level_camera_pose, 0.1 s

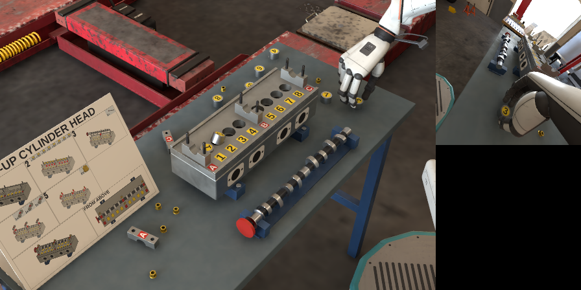R 436 1141 1428, -2 100 -1, -82 -2 -57, 37, tips 22 37 177, 33 96 178, 9 94 178, -14 57 93, -31 55 85. Base. Camera 1178, 0 68 73, 100 0 0
R609785607498600499418498443037t500500500i500500500m500500500r500500500l500500500 B500500500

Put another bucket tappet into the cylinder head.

R609786607498600499418498443029t499504500i500496500m500495500r500500499
